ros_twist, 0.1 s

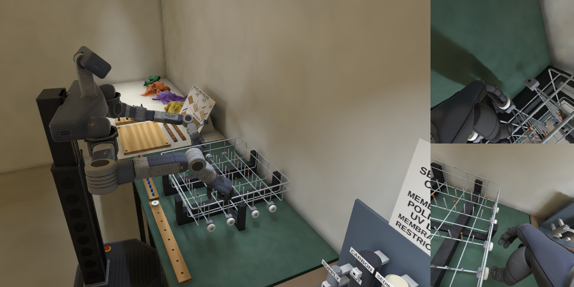R 502 -411 222, -9 22 -97, 99 -9 -12, 46, tips 15 17 124, 24 77 126, 6 77 125, -10 40 66, -21 39 60. L 576 162 101, 19 -98 0, -17 -4 98, 46, tips 14 -16 124, 23 -78 125, 6 -77 125, -10 -41 65, -22 -40 58. Base. Camera 263 -1349 986, 21 85 -48, 97 -23 0

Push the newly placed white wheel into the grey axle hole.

right_twist: {linear: {x: -0.001, y: 0.010, z: 0.004}, angular: {x: 0.00, y: 0.00, z: 0.00}}
right_gripper: {position: 0.046}
right_thumb: {thumb_x: 0.000, thumb_y: 0.000, thumb_z: 0.000}
right_index: {index_x: 0.000, index_y: 0.000, index_z: 0.000}
right_middle: {middle_x: 0.000, middle_y: 0.000, middle_z: 0.000}
right_ring: {ring_x: 0.000, ring_y: 0.000, ring_z: 0.000}
right_little: {little_x: 0.000, little_y: 0.000, little_z: 0.000}
left_twist: {linear: {x: -0.002, y: -0.071, z: 0.012}, angular: {x: 0.00, y: 0.00, z: 0.00}}
left_gripper: {position: 0.046}
left_thumb: {thumb_x: 0.000, thumb_y: 0.000, thumb_z: 0.000}
left_index: {index_x: 0.000, index_y: 0.000, index_z: 0.000}
left_middle: {middle_x: 0.000, middle_y: 0.000, middle_z: 0.000}
left_ring: {ring_x: 0.000, ring_y: 0.000, ring_z: 0.000}
left_little: {little_x: 0.000, little_y: 0.000, little_z: 0.000}
cmd_vel: {linear: {x: 0.000, y: 0.002}, angular: {z: 0.01}}
